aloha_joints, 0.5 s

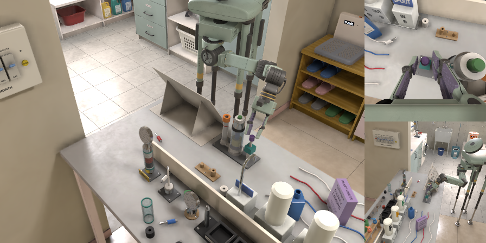R joints -78 95 63 64 85 81 18, 786 438 1044, 60 -7 -80, -11 -99 0, 33. Torso joints 618. Base. Camera 1818 674 1944, -67 -38 -64, -48 88 -1
[-1.356, 1.661, 1.100, 1.121, 1.487, 1.422, 0.322, 0.27, 0.618, 0.000, 0.000, 0.000]

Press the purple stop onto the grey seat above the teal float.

[-1.430, 1.717, 1.044, 1.155, 1.432, 1.498, 0.316, 0.61, 0.618, 0.000, 0.000, 0.000]
